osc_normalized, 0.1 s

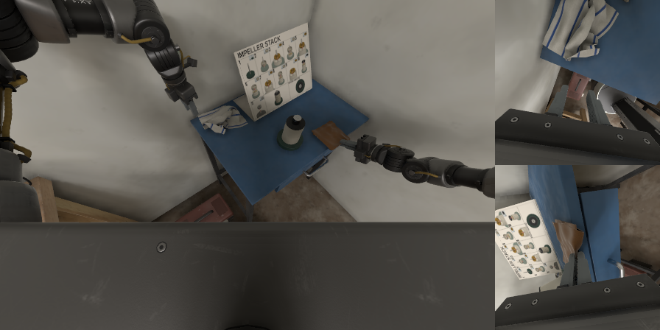R 562 -437 817, 71 51 -49, -40 -29 -87, 4. L 598 212 982, 5 -7 -100, -70 -72 2, 36. Base. Head 0 62. Camera 115 0 1441, 47 0 -88, 0 -100 0

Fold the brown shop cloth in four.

[-0.008, -0.004, -0.001, 0.006, -0.011, -0.001, 0.93, 0.000, 0.000, 0.000, 0.000, 0.000, 0.000, 0.35, 0.000, 0.000, 0.000, 0.000, 0.000]
